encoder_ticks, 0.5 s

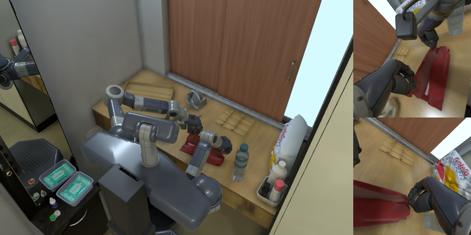R joints -59 40 44 89 -44 -82 22, 538 -35 872, 1 0 -100, 96 -28 0, 0, tips 16 44 121, 21 57 124, 4 59 124, -13 56 121, -27 58 110. L joints 47 97 -107 97 85 -37 16, 527 135 912, 0 0 -100, -79 62 0, 0, tips 16 -45 121, 21 -58 124, 4 -59 125, -12 -56 122, -28 -58 109. Torso joints 549. Base. Camera -453 -498 2235, 55 43 -72, 60 -80 -1
1373,2503,2551,3059,1542,1118,2298,0,16,44,121,21,57,124,4,59,124,-13,56,121,-27,58,110,2585,3151,835,3153,3011,1632,2233,0,16,-45,121,21,-58,124,4,-59,125,-12,-56,122,-28,-58,109,549,0,0,2048

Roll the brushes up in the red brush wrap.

1344,2501,2563,3102,1532,1089,2284,0,16,46,121,21,55,123,4,59,124,-13,56,121,-27,58,110,2607,3167,844,3196,3001,1624,2260,0,16,-47,121,21,-56,123,4,-59,124,-12,-56,122,-28,-59,109,551,0,0,2048
